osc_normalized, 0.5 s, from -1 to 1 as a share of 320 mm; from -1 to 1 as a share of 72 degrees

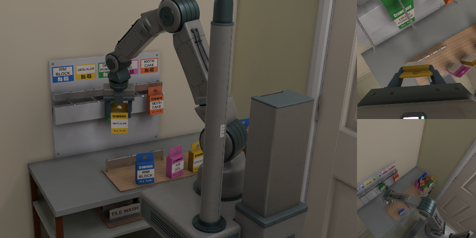R 563 75 235, 22 -13 -97, -49 -87 0, 63. Base. Camera -882 835 818, 76 -54 -34, -57 -82 3

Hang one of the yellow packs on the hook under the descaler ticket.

[0.187, 0.112, 0.020, 0.003, 0.001, 0.277, -0.11, 0.000, 0.000, 0.000]
